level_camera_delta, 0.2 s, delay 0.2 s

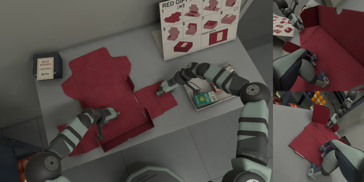R 160 1038 384, -9 100 -2, -95 -9 -31, 28, tips 12 11 91, 13 67 91, 5 37 62, -9 34 55. L -111 1034 241, -14 98 -10, -78 -17 -60, 27, tips 13 -12 91, 13 -66 90, 5 -37 63, -9 -34 55. Base. Camera 1038, 2 93 36, 100 -2 0

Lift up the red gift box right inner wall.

R497491499499500501498t502502500i500500500m500500500r500500500 L496514496497500502507t500501500i498486504m500500500r500500500 B500500500
